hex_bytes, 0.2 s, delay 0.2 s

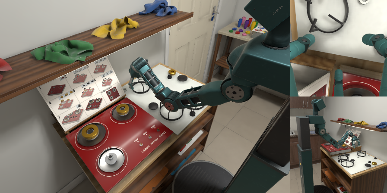R -86 691 907, -2 97 25, 34 24 -91, 95, tips 0 -56 153, 49 28 153, -48 28 153. Base. Camera 834, -4 67 74, 100 6 0

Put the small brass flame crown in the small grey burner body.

9B46C28BC85A84C8AB5A4800800800800800800800800800800800800
